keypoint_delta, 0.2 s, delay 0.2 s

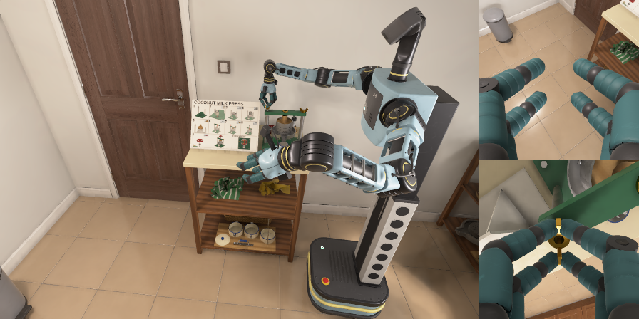R 163 641 1525, 0 100 -3, 82 -2 -57, 0, tips 18 -7 129, 19 7 129, -19 7 129, -19 -7 129. L 23 432 603, -62 56 55, 66 0 75, 25, tips 19 20 131, 19 -21 131, -19 -21 131, -19 20 131. Base. Camera 907, 0 56 83, 100 0 0

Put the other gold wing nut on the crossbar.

R500509500t500516491i500473482m500472481r500527481 L500500500497500496503500503t500500500i500500499m500499500r500500500 B500500500
